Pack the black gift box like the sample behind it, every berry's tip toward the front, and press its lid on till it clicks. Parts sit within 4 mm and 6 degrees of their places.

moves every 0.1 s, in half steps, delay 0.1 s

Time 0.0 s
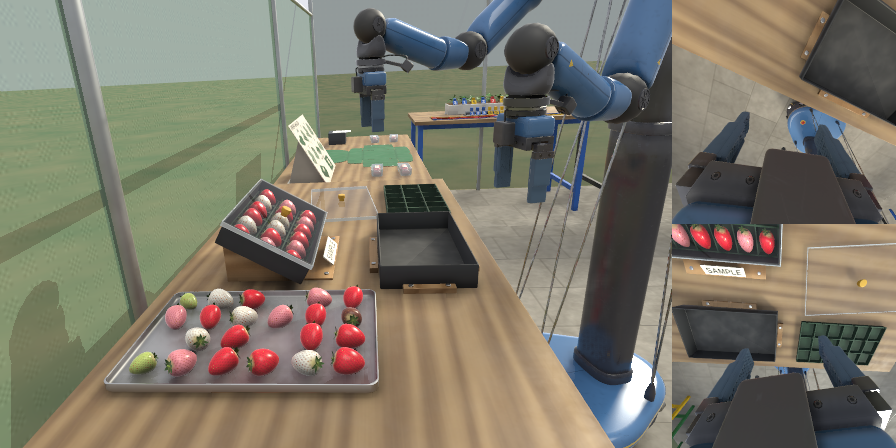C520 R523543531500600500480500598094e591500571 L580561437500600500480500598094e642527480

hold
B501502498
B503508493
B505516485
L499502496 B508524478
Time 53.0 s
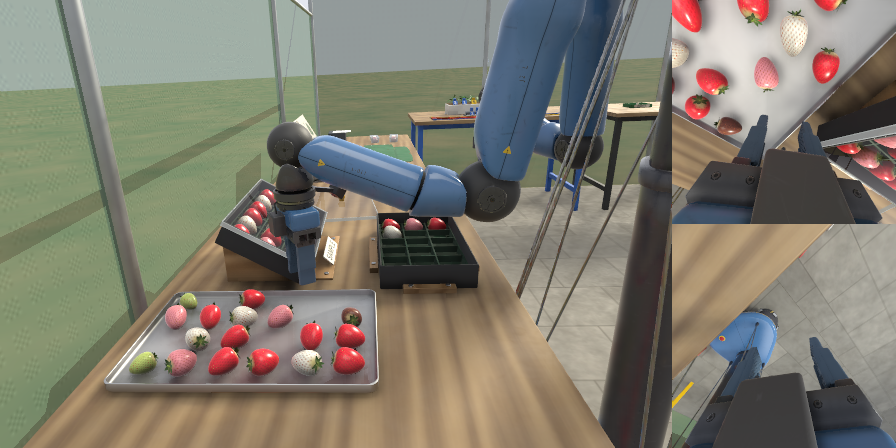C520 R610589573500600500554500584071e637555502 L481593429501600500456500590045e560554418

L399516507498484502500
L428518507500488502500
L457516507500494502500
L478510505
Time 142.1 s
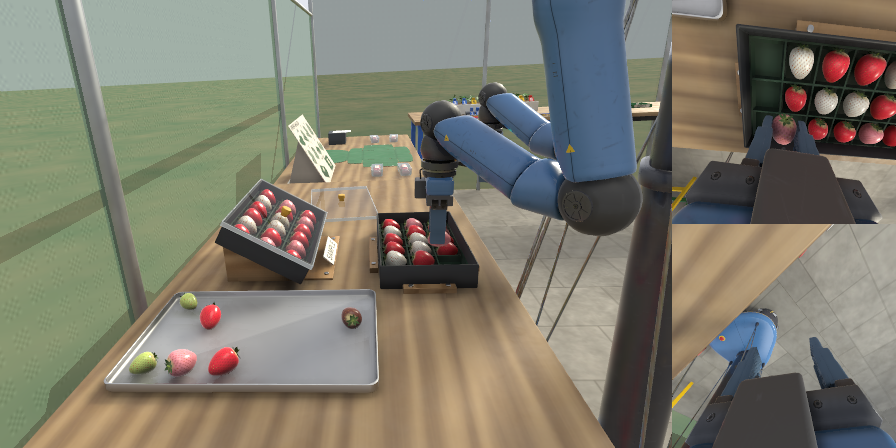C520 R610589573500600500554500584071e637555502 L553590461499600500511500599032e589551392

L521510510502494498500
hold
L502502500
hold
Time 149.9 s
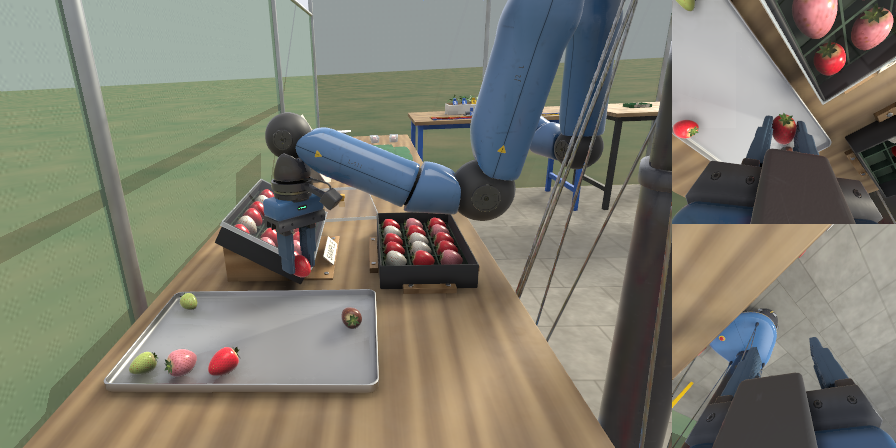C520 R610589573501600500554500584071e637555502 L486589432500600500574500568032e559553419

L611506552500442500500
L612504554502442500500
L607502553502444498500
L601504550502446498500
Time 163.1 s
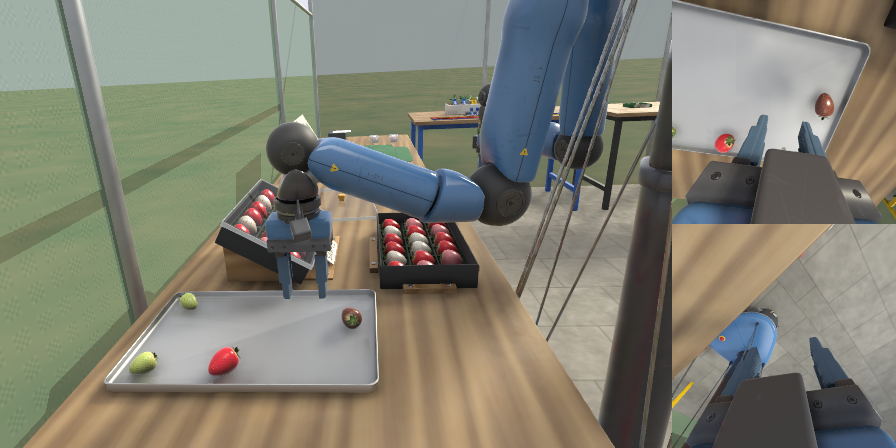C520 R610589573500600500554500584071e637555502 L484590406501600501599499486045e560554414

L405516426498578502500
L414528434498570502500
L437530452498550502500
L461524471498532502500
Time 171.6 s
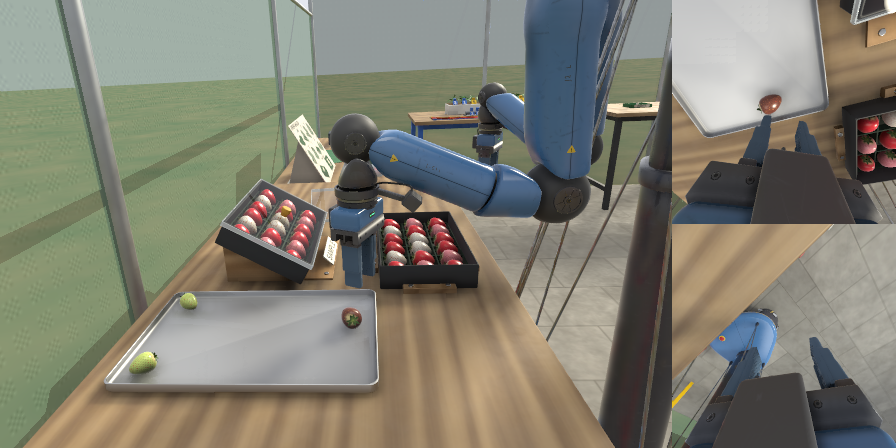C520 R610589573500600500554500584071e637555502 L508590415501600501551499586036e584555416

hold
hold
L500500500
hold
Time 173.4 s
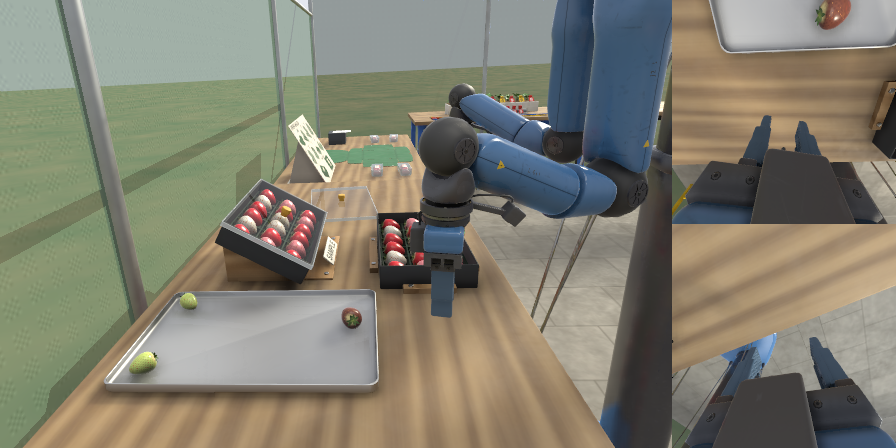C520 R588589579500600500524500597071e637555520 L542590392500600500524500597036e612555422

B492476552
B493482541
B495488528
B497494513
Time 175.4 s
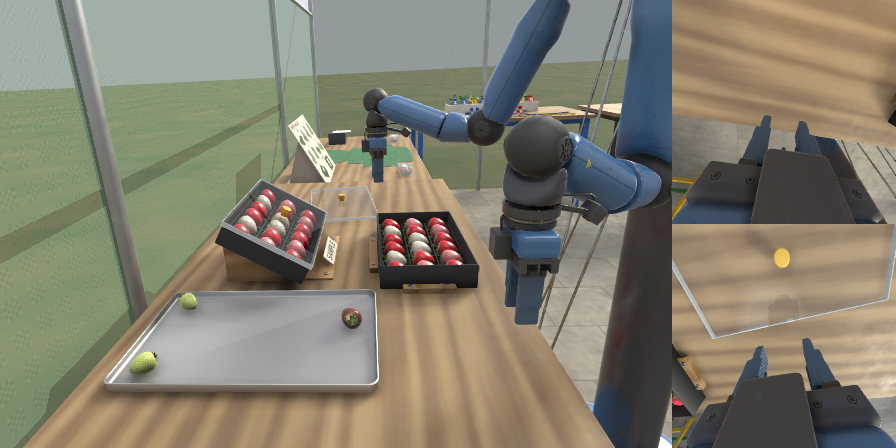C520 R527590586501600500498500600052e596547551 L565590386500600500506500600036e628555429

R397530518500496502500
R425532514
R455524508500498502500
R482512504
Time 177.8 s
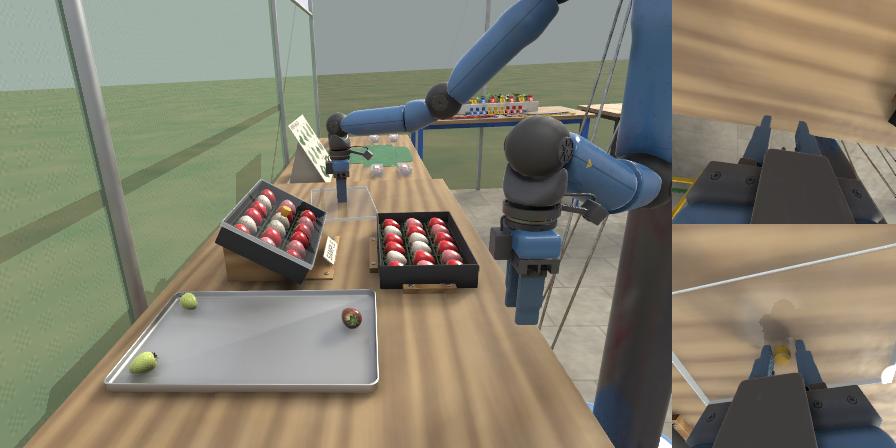C520 R502606590500600500494500600033e573531559 L565590386500600500506500600036e628555429

hold
R500498500500500500495
hold
R500500500500500500495
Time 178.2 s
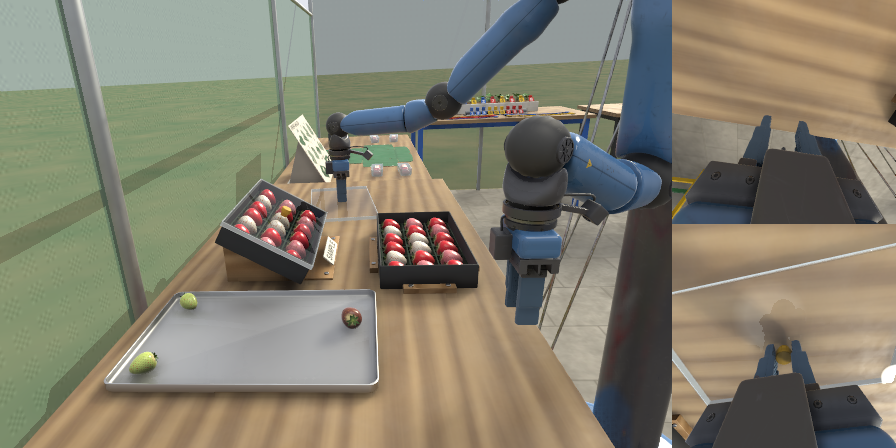C520 R502606590500600500494500600023e573531559 L565590386500600500506500600036e628555429

hold
R502498500
R502488500500500500495
R500472500500500500495
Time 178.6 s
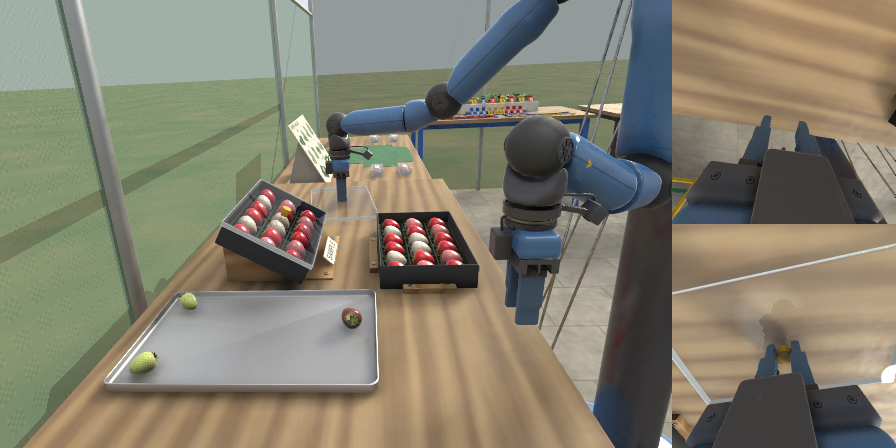C520 R502606590500600500494500600021e573531559 L565590386500600500506500600036e628555429

R500450500500500500504
R502434498
R509434492
R519446484
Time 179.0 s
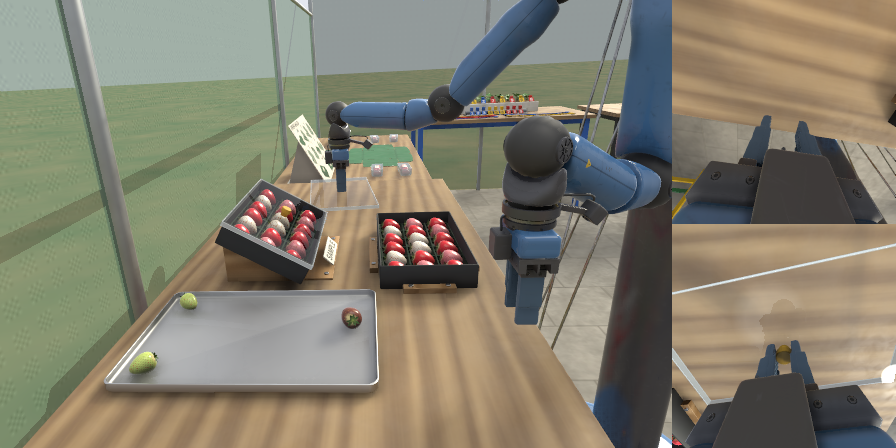C520 R502596590500600500494500600021e575533558 L564590386500600500506500600036e628555429

R538468467500502500500
R561488448
R578496432500502500500
R590498424500504498500
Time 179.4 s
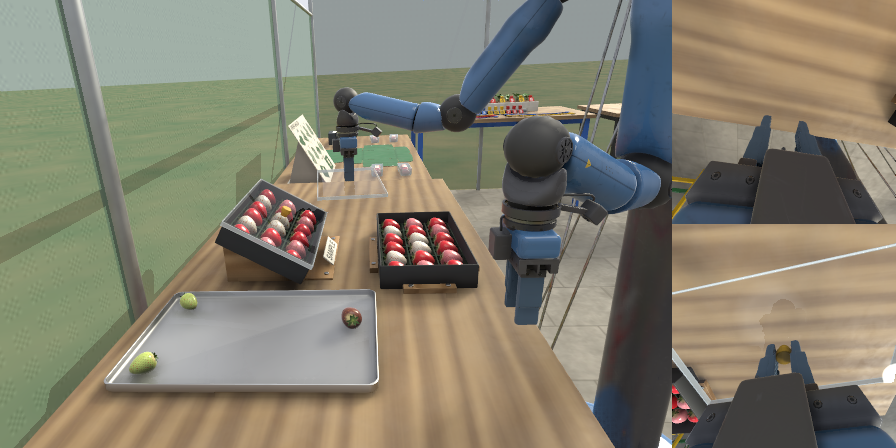C520 R510588583499600500495500600021e584540552 L564590386500600500506500600036e628555429

R591500417
R588502412500502498500
R578506406500504500500
R569508400
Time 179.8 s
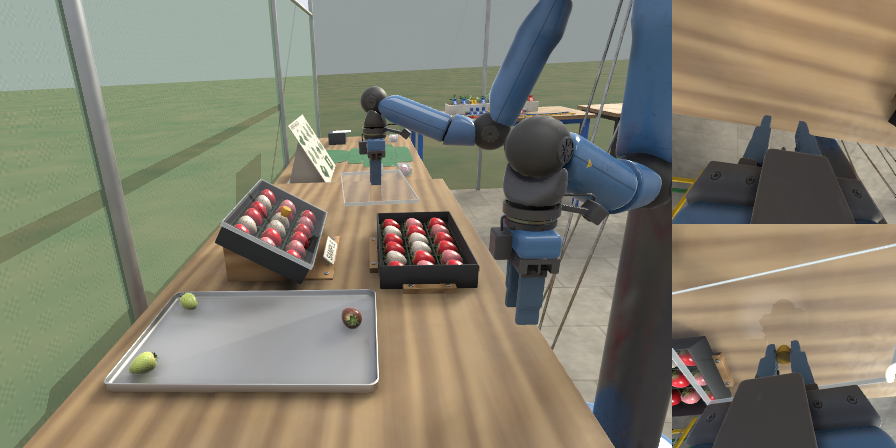C520 R529588565500600501498499600021e603551542 L565590386500600500506500600036e628555429

R557510394498502498500
R543510387498504498500
R528506382
R517504380498502500500
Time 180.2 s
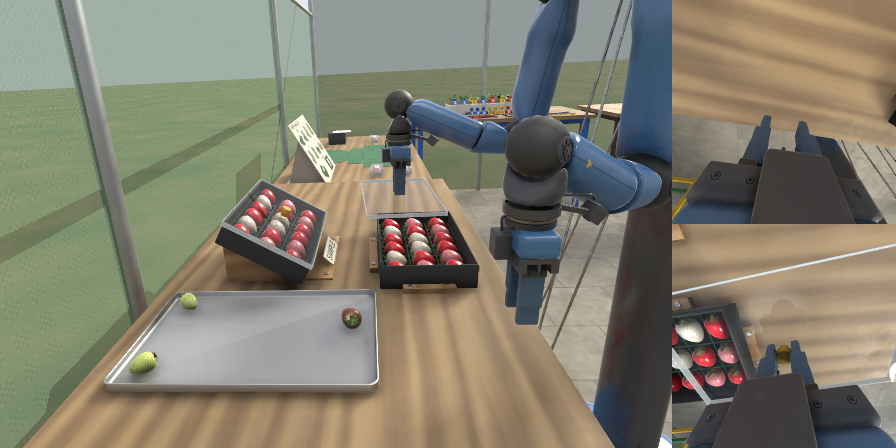C520 R542590542500600501500499600021e618554534 L565590386500600500506500600036e628555429

R509502378498504500500
R504500376
R502498375498502498500
R502496377498504500500
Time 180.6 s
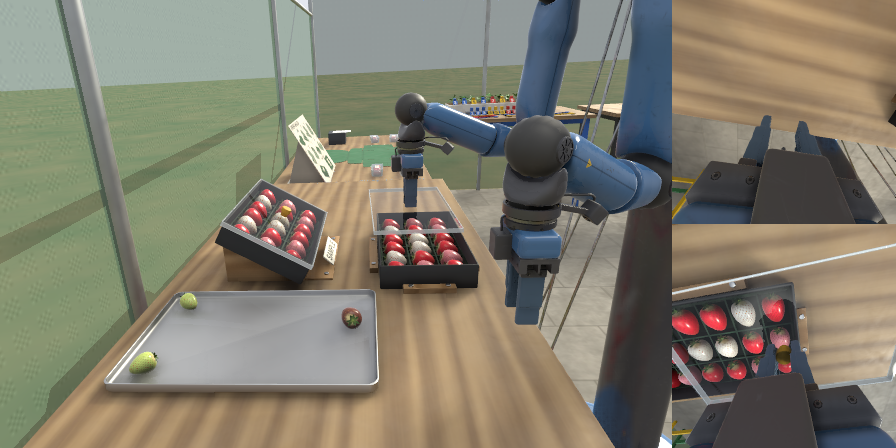C520 R545590518500600501503499600021e620555531 L565590386500600500506500600036e628555429

R500498385
R501502398498502500500
R501508426
R499512455
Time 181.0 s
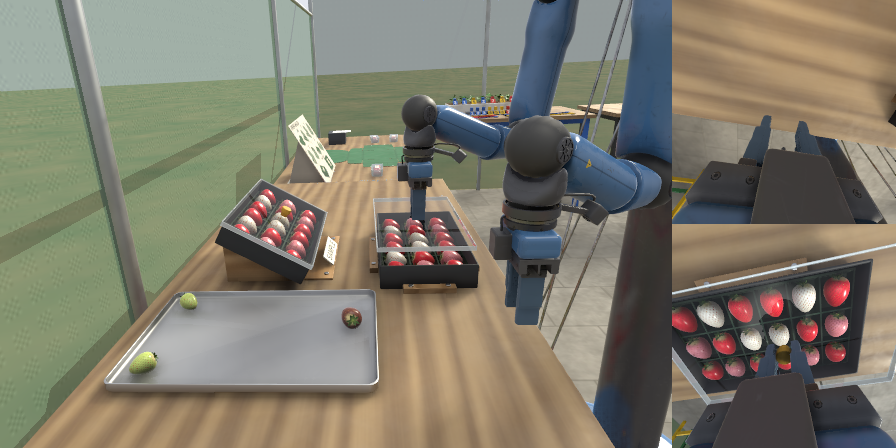C520 R546590490500600501505499600021e614553525 L565590386500600500506500600036e628555429

R499508478
hold
hold
hold
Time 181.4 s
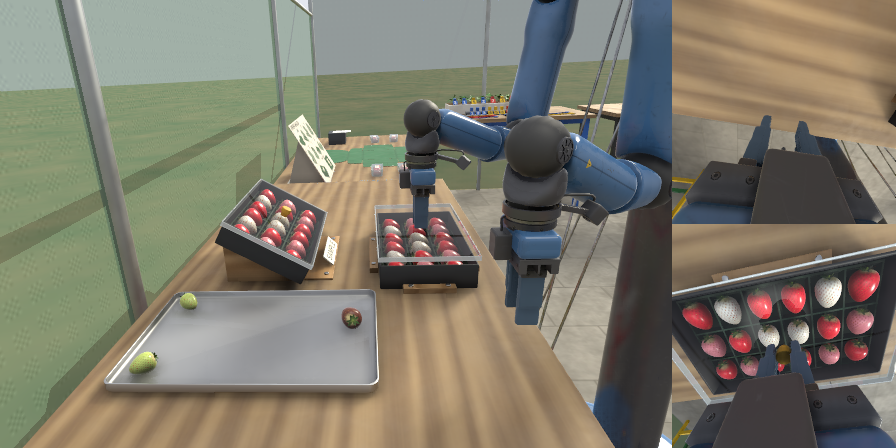C520 R546591484500600500505500600021e613553523 L565590386500600500506500600036e628555429

hold
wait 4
R500504500500502500500
R502508500
R502510500
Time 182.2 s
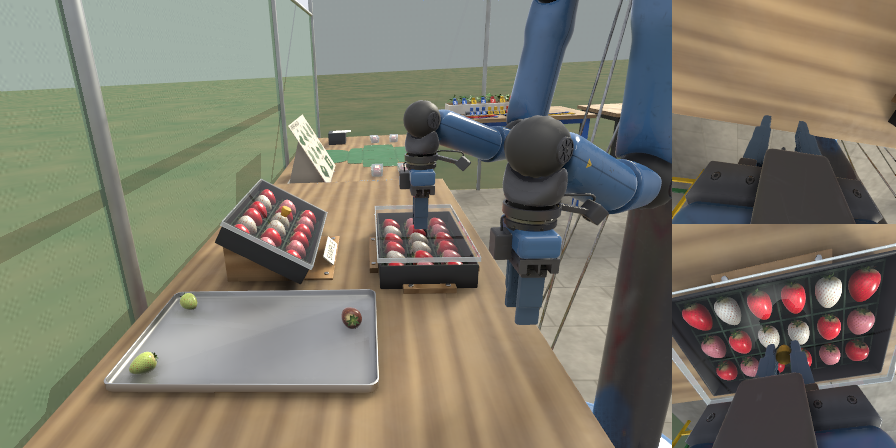C520 R546592484500600500506500600021e613553523 L565590386500600500506500600036e628555429

R500510500
R500510500
R500510500
R500510500
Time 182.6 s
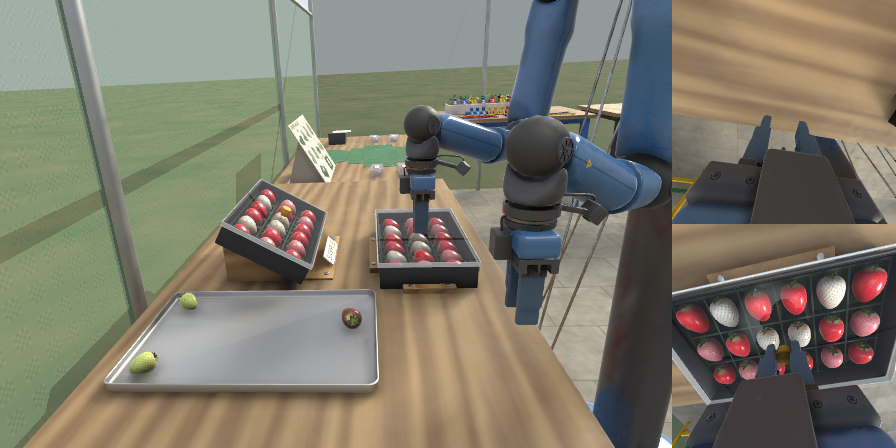C520 R546594484500600500506500600021e613553524 L565590386500600500506500600036e628555429

R500508500
hold
hold
hold
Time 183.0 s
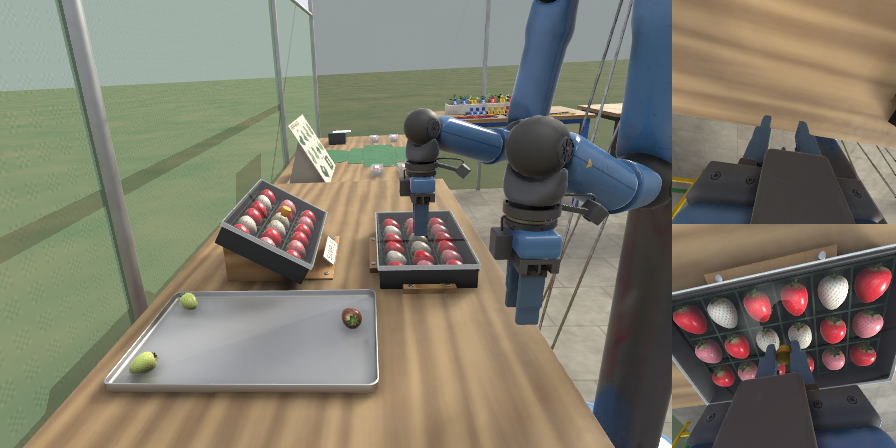C520 R546596484500600500506500600021e613553524 L565590386500600500506500600036e628555429

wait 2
R500512500
R502520500
R502528502
R502532502
R500534502
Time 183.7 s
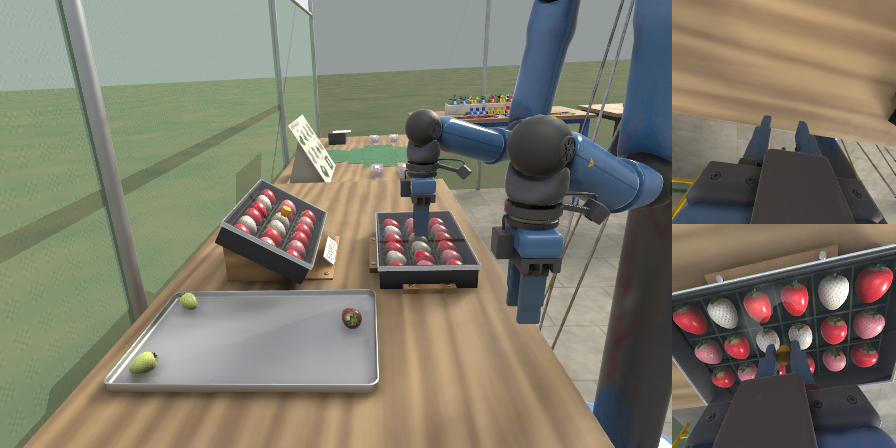C520 R546596484499600500506500600021e614553524 L565589386500600500506500600036e628555429

hold
hold
R500532502
R500524502
R500512502
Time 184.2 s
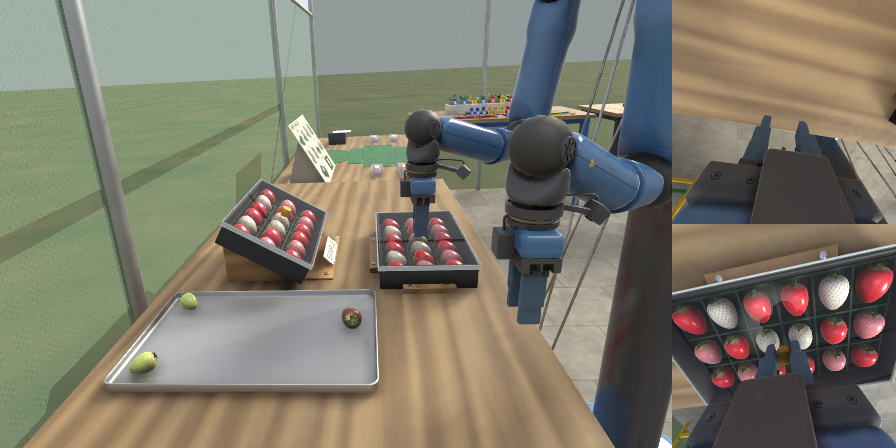C520 R546596484499600500506500600021e613553524 L565590386500600500506500600036e628555429

R500504502
R500494502
R500490500
R500488500
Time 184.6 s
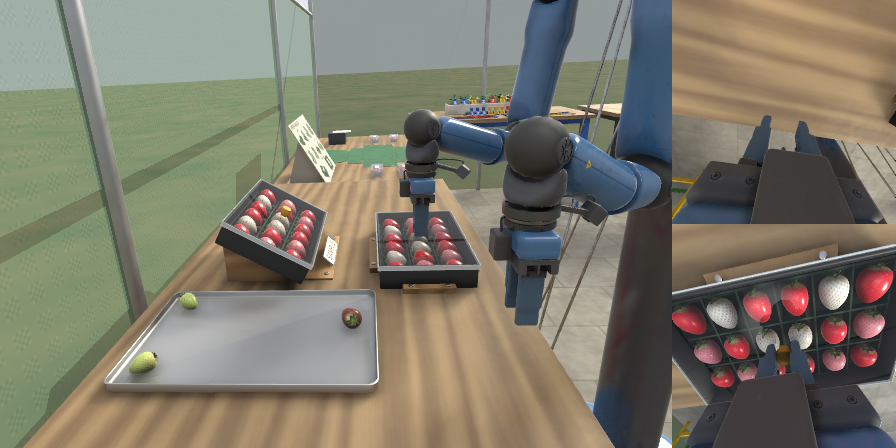C520 R546596484500600500506500600021e614553524 L564590386500600500506500600036e628555429

hold
hold
hold
hold
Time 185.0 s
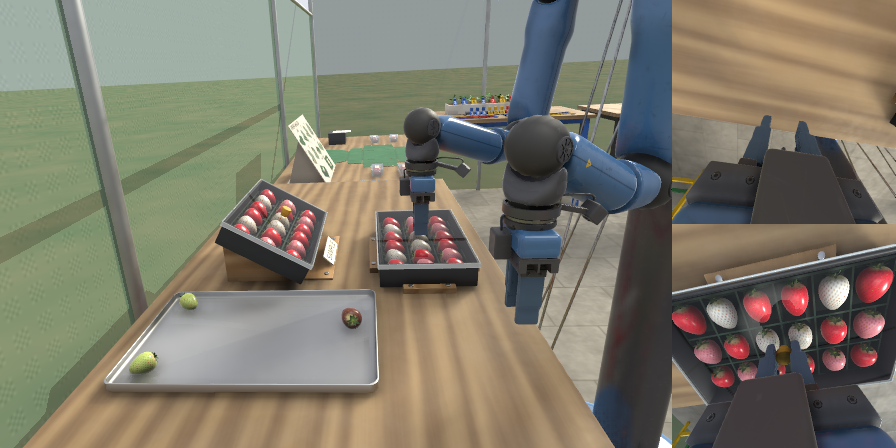C520 R546595484500600500506500600021e613553524 L564590386500600500506500600036e628555429

hold
R502498500
R502502500
R502502500
R500500500500500500526
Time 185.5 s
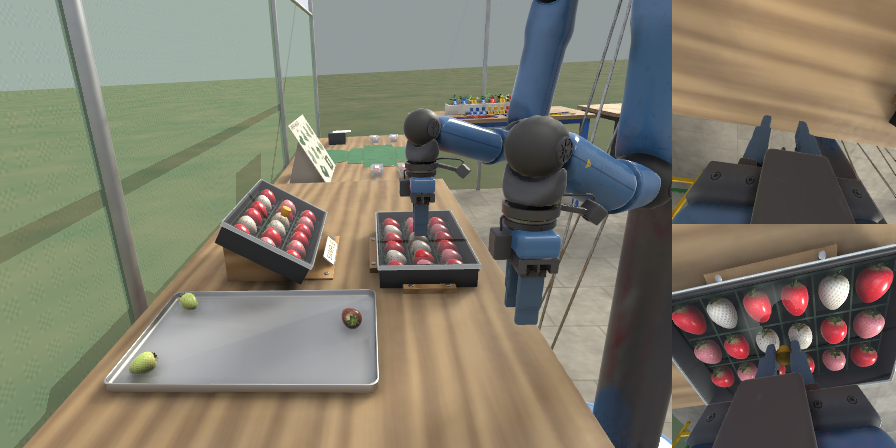C520 R546596484500600500506500600021e614553524 L564590386500600500506500600036e628555429

hold
hold
hold
hold
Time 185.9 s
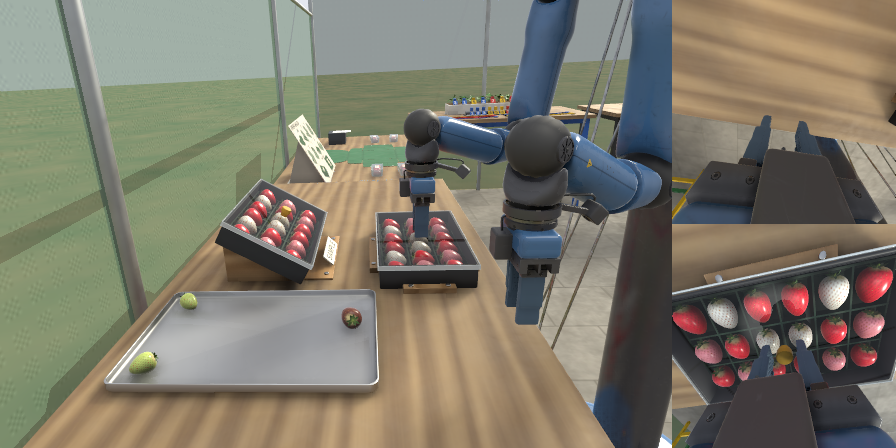C520 R546596484500600500506500600042e613553524 L565590386500600500506500600036e628555429

hold
hold
R502490500
R502478502
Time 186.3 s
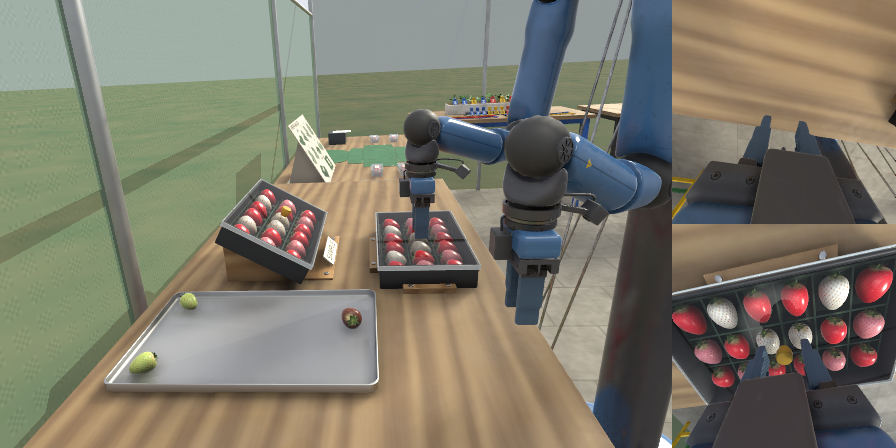C520 R546596484500600500506500600047e613553524 L565590386500600500506500600036e628555429

R500470502
R503468505
R511478522
R522494544
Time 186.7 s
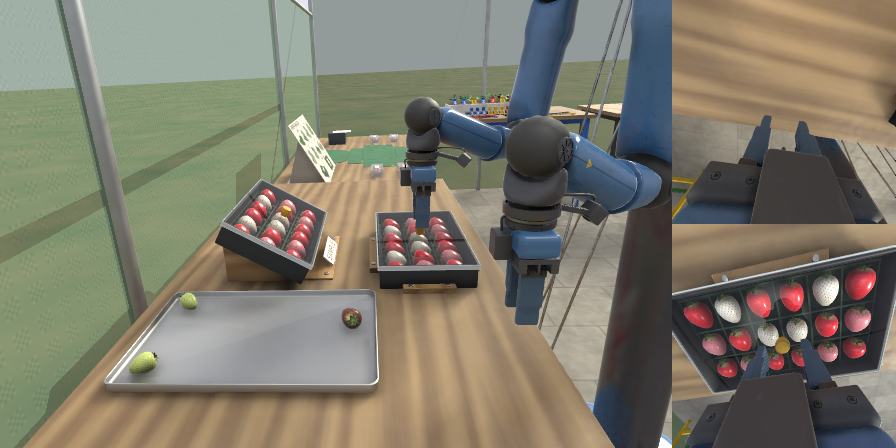C520 R546589485500600500506500600047e613553524 L565590386500600500506500600036e628555429

R533500571
R543500589
R548500600
R551500604
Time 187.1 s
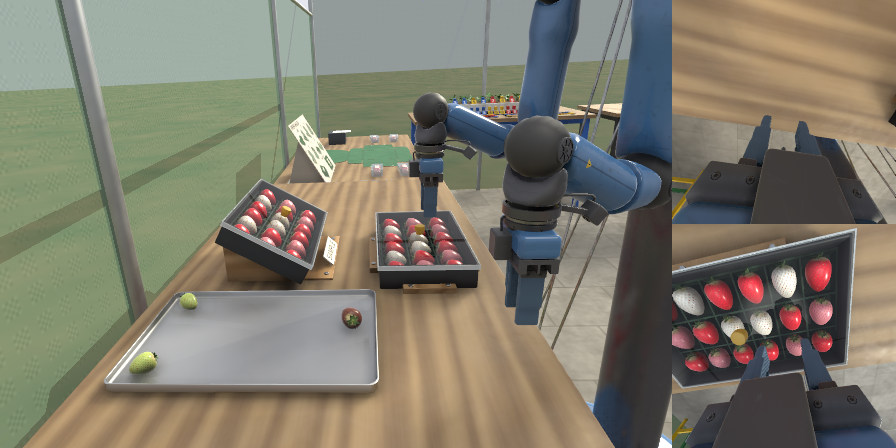C520 R554589502500600499506501600047e623555530 L565590386500600500506500600036e628555429

R551500606
R549500604
R545502597
R540502583
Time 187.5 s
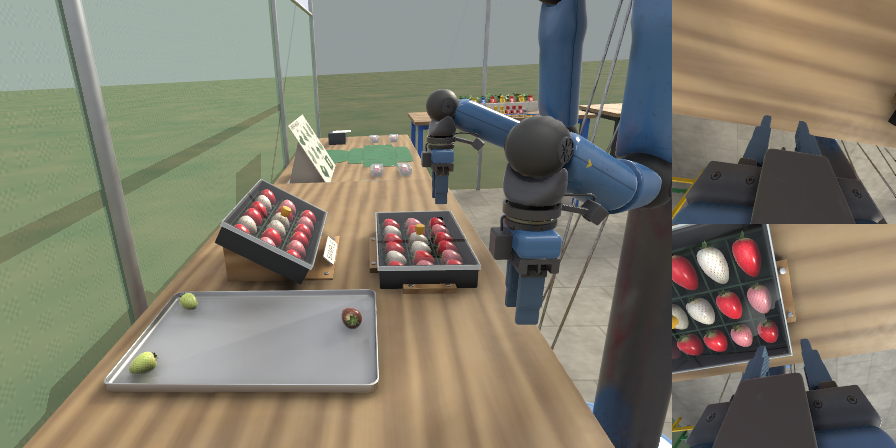C520 R565589525500600499506501600047e640555535 L565590386500600500506500600036e628555429

R529500559
R516500537
R506500517
R501500504
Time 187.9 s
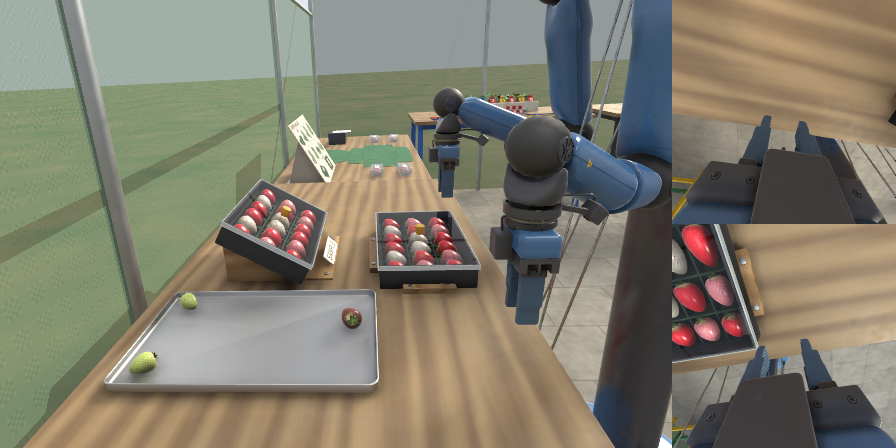C520 R571589536500600499506501600047e648553532 L565590386500600500506500600036e628555429

hold
hold
hold
hold
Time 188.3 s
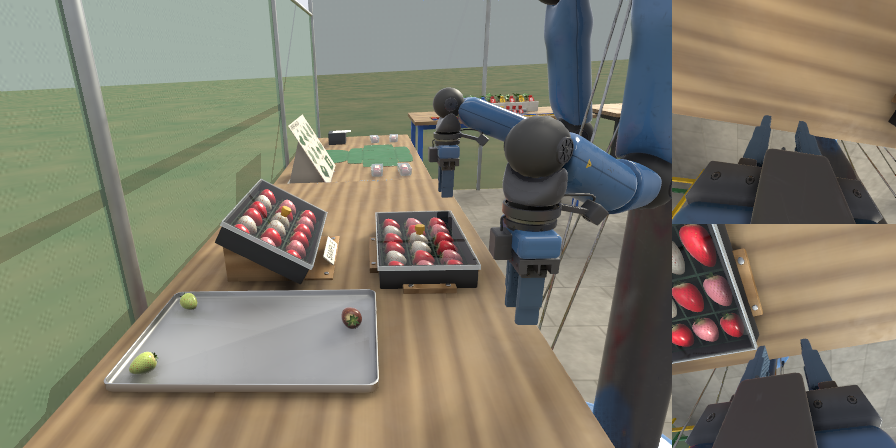C520 R571589536500600500506500600047e648553532 L565590386500600500506500600036e628555429

hold
hold
hold
hold
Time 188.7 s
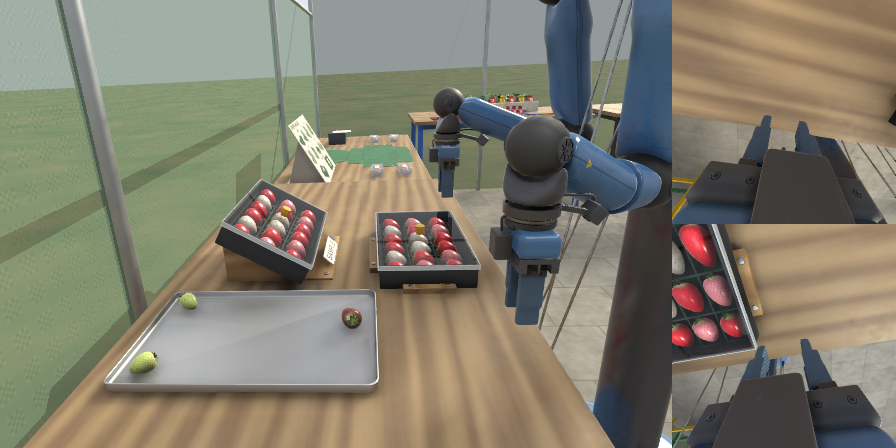C520 R571589536500600500506500600047e648553532 L565590386500600500506500600036e628555429

hold
hold
hold
hold
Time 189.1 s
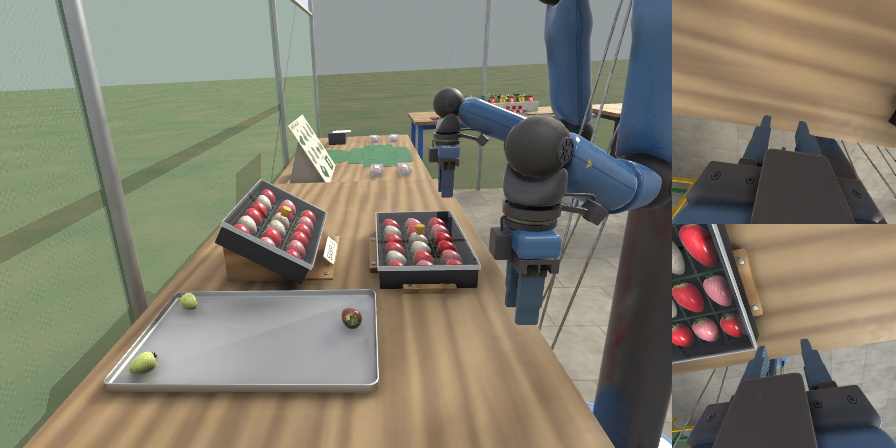C520 R571589536500600500506500600047e648553532 L565590386500600500506500600036e628555429

done
